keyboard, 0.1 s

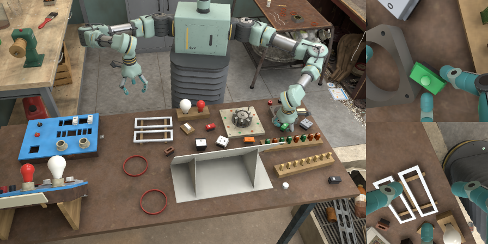R -225 898 1056, 2 100 1, 74 -2 67, 72, tips 0 -44 147, 38 22 146, -38 22 147. L 514 1066 974, 20 95 23, 34 15 -93, 76, tips 0 28 147, 71 -41 146, -24 -14 147. Base. Camera 1903, 0 73 68, 100 -1 0

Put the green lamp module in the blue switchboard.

L> x8 thumb 0 -11 0 middle 9 6 0
